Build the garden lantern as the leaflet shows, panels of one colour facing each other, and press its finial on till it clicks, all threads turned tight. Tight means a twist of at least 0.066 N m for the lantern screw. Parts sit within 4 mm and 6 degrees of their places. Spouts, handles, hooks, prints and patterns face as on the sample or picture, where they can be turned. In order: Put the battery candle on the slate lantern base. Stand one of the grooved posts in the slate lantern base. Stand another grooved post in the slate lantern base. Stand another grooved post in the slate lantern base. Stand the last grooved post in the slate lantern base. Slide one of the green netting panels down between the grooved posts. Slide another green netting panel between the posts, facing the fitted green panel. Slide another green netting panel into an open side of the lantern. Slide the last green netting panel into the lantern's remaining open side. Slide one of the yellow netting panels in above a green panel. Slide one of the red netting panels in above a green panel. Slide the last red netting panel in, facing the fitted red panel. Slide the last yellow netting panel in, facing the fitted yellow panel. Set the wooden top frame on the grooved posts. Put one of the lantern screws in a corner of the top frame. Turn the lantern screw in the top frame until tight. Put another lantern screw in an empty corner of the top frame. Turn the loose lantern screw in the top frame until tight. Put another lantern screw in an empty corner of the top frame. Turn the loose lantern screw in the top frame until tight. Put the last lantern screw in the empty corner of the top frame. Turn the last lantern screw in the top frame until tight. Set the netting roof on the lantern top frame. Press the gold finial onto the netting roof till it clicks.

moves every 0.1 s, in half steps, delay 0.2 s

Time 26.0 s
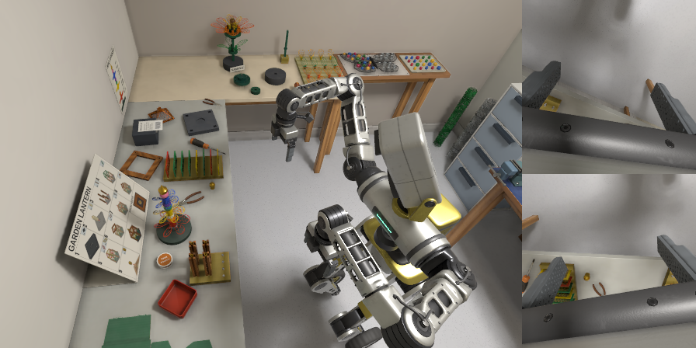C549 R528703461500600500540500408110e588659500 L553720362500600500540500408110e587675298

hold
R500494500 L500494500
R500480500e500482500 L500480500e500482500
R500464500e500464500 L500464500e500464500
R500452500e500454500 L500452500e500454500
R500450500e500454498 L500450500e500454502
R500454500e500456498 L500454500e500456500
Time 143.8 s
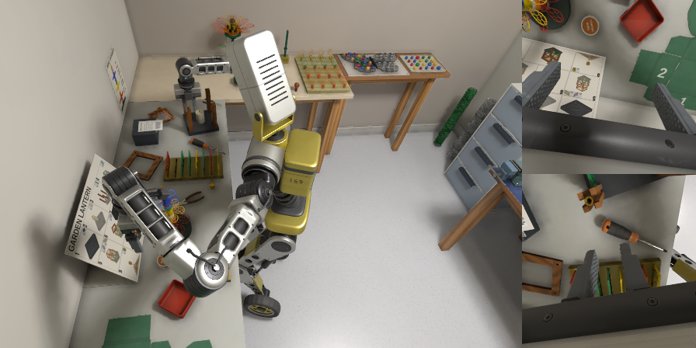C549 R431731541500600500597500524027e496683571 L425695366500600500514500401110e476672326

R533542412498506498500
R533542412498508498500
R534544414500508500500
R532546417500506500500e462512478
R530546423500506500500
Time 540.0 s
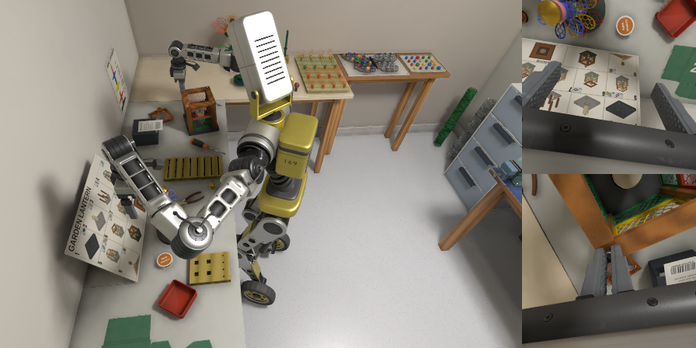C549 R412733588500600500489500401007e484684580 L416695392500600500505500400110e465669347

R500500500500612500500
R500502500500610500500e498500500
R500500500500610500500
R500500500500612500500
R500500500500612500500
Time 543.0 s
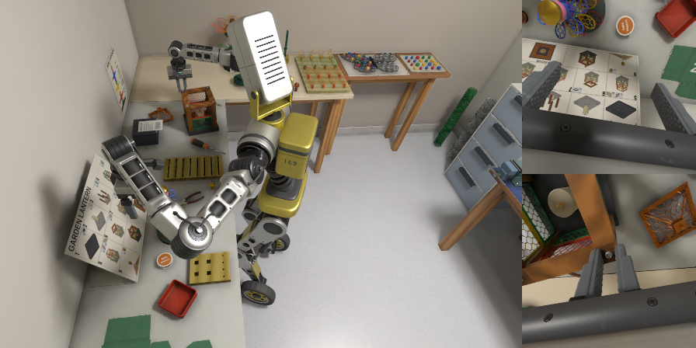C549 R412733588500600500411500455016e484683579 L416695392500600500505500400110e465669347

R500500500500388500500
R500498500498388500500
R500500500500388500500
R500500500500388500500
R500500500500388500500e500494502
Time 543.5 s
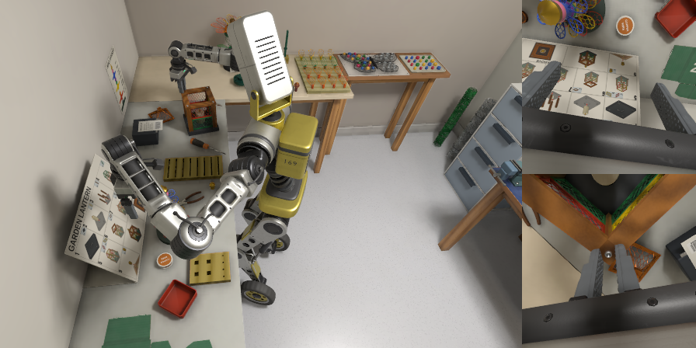C549 R412733588500600500494500400016e484682580 L416695392500600500505500400110e465669347

R500500500500390500500
R500500500500390500500
R500500500500388500500
R500500500500388500500
R500500500500388500500e500496502
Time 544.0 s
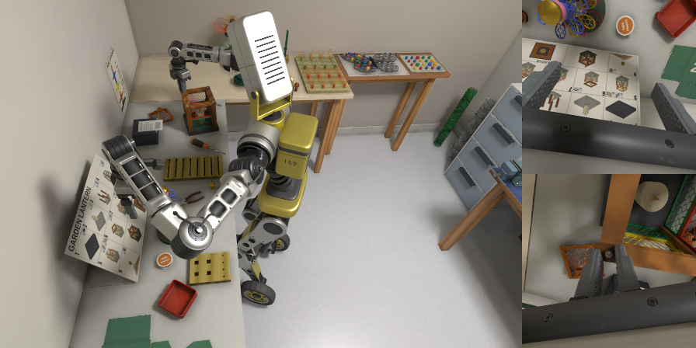C549 R412733588500600500583500444016e484682580 L416695392500600500505500400110e465669347

R500500500500388500500
R500498500498388500500
R500500500498390500500
R498500500500390500500
R500500500500396500500
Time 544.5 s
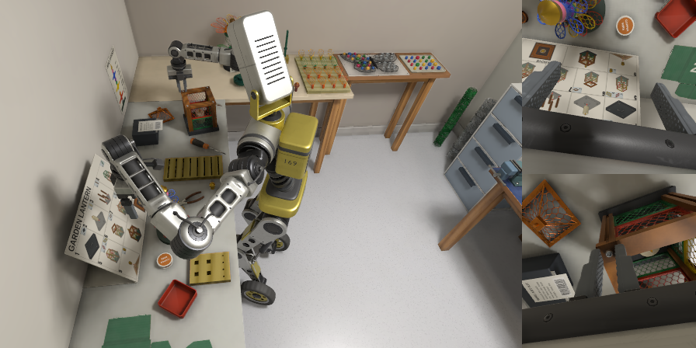C549 R412733588500600500590500543016e484682580 L416695392500600500505500400110e465669347

R500500500500434500500
R500502500500476502500
Re500490502
R500500500500500500500
R500498500
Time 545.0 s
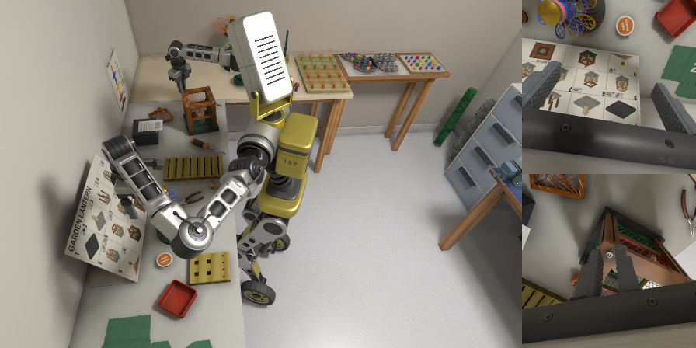C549 R412733588500600500550500587016e484682580 L416695392500600500505500400110e465669347

R500500500500500500491
hold
hold
hold
R500500500500508500497
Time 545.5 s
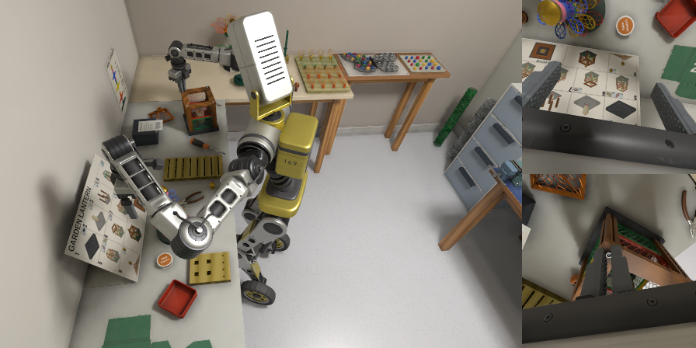C549 R412733588500600500550500587007e484682580 L416695392500600500505500400110e465669347

R500500500500546500500
R500500500500588500500
R500500500500608500500
R500500500500612500500
R500500500500612500500
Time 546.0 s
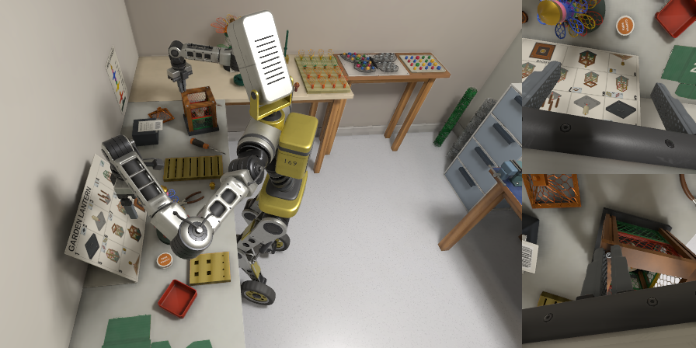C549 R412733588500600500582500557007e484683580 L416695392500600500505500400110e465669347

R500500500500612500500
R500500500500610500500
R500500500500610500500
R500500500500612500500e498482502
R500500500500612500500
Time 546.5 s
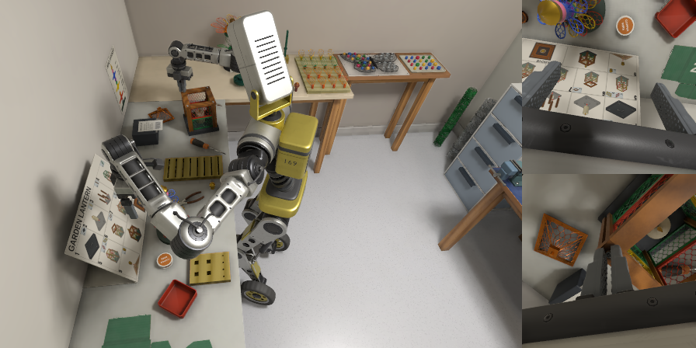C549 R412733588500600501591500459007e484684580 L416695392500600500505500400110e465669347

R500500500500612500500
R500500500498612500500
R500500500498612500500
R500500500500612500500
R500500500500612500500
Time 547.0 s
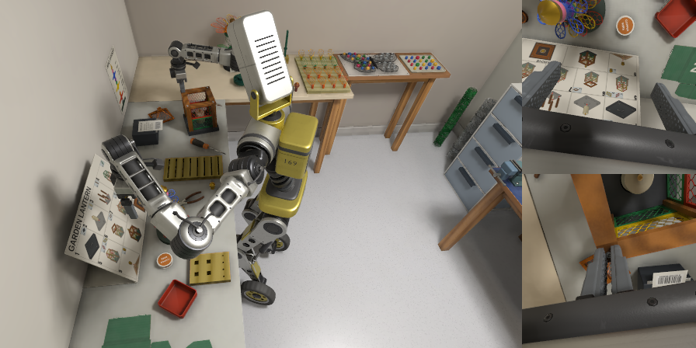C549 R412733588500600500510500401007e484683580 L416695392500600500505500400110e465669347

R500500500500612500500e500492502
R500500500500612500500
R500500500500612500500
R500500500500610500500
R500500500500610500500e498498500
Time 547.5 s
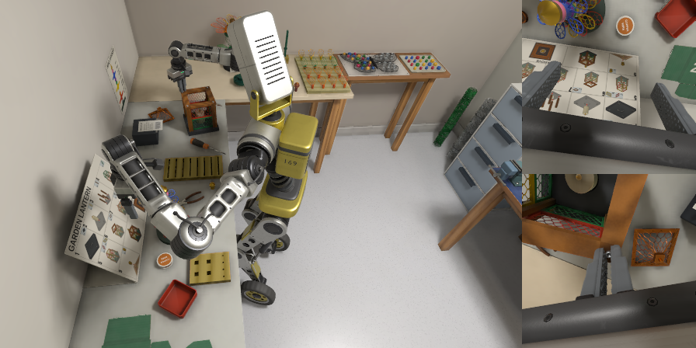C549 R412733588500600500419500441007e484683580 L416695392500600500505500400110e465669347

R500500500500612500500
R500500500500612500500
R500500500500612500500e498498500
R500500500500612500500
R500500500500612500500
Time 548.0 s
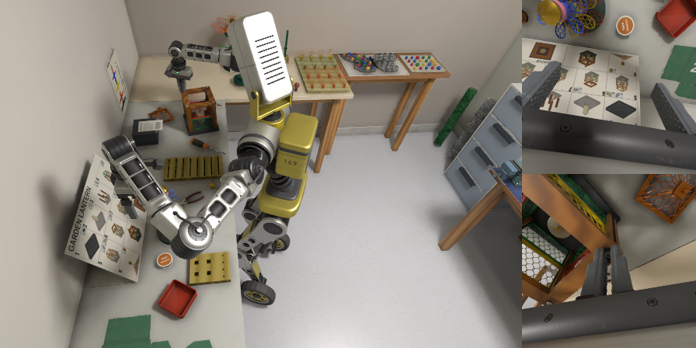C549 R412733588500600500408500539007e484683580 L416695392500600500505500400110e465669347

R500500500500606500500
R500500500500566500506
R500500500500524500500
hold
hold
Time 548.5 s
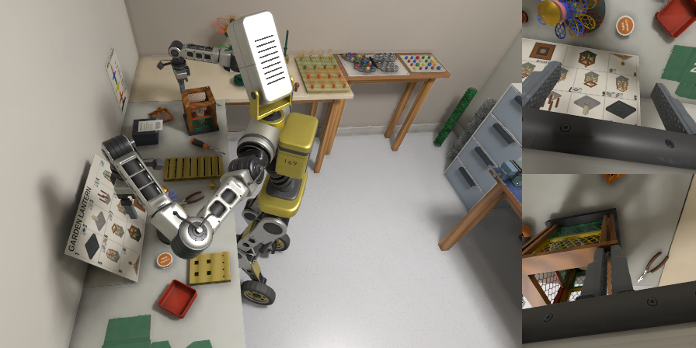C549 R412733588500600500465500594007e484683580 L416695392500600500505500400110e465669347

hold
hold
R500500500500500500510
R500500500500500500509
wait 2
R500500500500482500500
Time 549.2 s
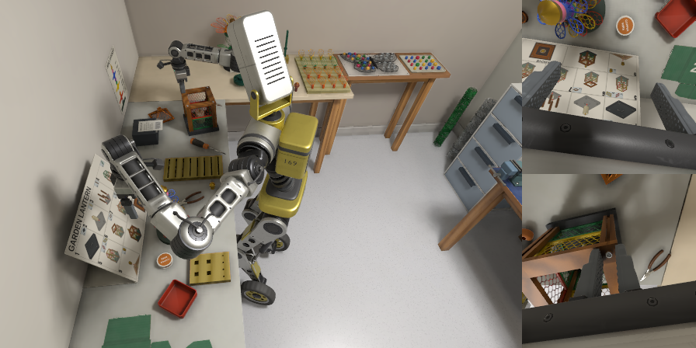C549 R412733588500600500466500594016e484683580 L416695392500600500505500400110e465669347

R500500500500448500500e502492502
R500500500500424500500
R500500500500418500500
R500500500500416500500
R500500500500416500500
